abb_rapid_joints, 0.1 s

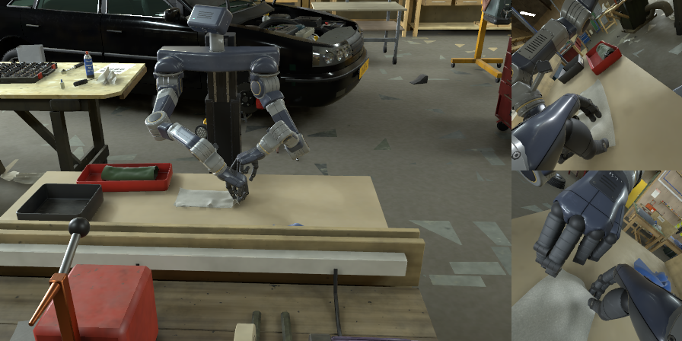R joints -7 75 -72 34 100 -68 -57, 563 123 853, -8 1 -100, 0 100 1, 1, tips 17 39 124, 25 55 125, 9 55 126, -10 43 56, -22 42 51. L joints 42 43 -46 91 77 -98 -57, 461 141 890, 1 -14 -99, -9 99 -14, 40, tips 15 -20 125, 23 -74 126, 7 -74 125, -10 -40 66, -21 -39 60. Torso joints 530. Base. Camera 2213 287 1744, -90 -5 -43, -5 100 -1
T_ROB_R: MoveAbsJ [-6.7,75.0,-72.2,33.9,100.3,-68.1,-57.2], vmax, fine, tool0;
T_ROB_R: g_MoveTo 1.2;
T_ROB_R: Set_thumb [17.4,39.0,123.8];
T_ROB_R: Set_index [25.0,55.4,125.5];
T_ROB_R: Set_middle [8.8,54.9,125.5];
T_ROB_R: Set_ring [-9.8,42.7,56.0];
T_ROB_R: Set_little [-21.9,41.8,50.7];
T_ROB_L: MoveAbsJ [42.3,42.8,-46.0,90.8,76.8,-98.3,-57.4], vmax, fine, tool0;
T_ROB_L: g_MoveTo 39.8;
T_ROB_L: Set_thumb [15.3,-19.6,124.7];
T_ROB_L: Set_index [23.4,-74.4,125.8];
T_ROB_L: Set_middle [6.5,-74.2,125.2];
T_ROB_L: Set_ring [-9.6,-40.0,66.3];
T_ROB_L: Set_little [-21.3,-39.1,59.7];
Set_torso [530.3];
Set_base [0.0,0.0,0.0];

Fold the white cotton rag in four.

T_ROB_R: MoveAbsJ [-7.0,75.0,-72.0,33.4,100.4,-68.0,-57.5], vmax, fine, tool0;
T_ROB_R: g_MoveTo 0.0;
T_ROB_R: Set_thumb [17.6,61.9,114.2];
T_ROB_R: Set_index [21.2,42.0,119.7];
T_ROB_R: Set_middle [5.1,42.9,119.1];
T_ROB_R: Set_ring [-9.9,42.9,56.0];
T_ROB_R: Set_little [-21.5,41.6,51.0];
T_ROB_L: MoveAbsJ [42.0,43.3,-46.1,90.7,76.6,-98.4,-57.0], vmax, fine, tool0;
T_ROB_L: g_MoveTo 40.0;
T_ROB_L: Set_thumb [15.4,-19.5,124.7];
T_ROB_L: Set_index [23.3,-74.5,125.8];
T_ROB_L: Set_middle [6.5,-74.9,125.2];
T_ROB_L: Set_ring [-9.6,-40.0,66.4];
T_ROB_L: Set_little [-20.9,-39.1,59.4];
